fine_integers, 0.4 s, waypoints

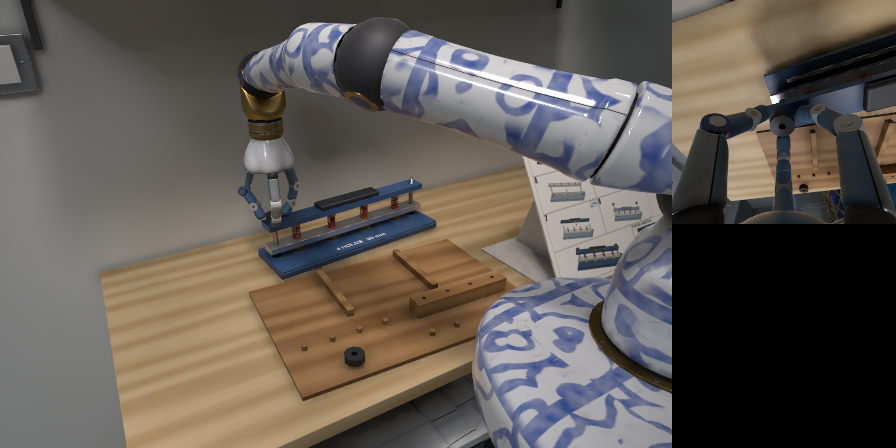R 665 197 106, 0 1 -100, -69 -72 -1, 35, tips 0 -26 147, 22 13 146, -22 12 146. Base. Camera -122 462 488, 80 -40 -44, -46 -89 -4
66515,19669,10648,-29097,11638,-26,3510,0,-2632,14657,2152,1258,14581,-2232,1211,14618,0,0,0

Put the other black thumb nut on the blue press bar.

66519,19689,11157,-29106,11623,-20,4131,0,-2921,14660,2445,1403,14682,-2601,1468,14573,-7,21,4
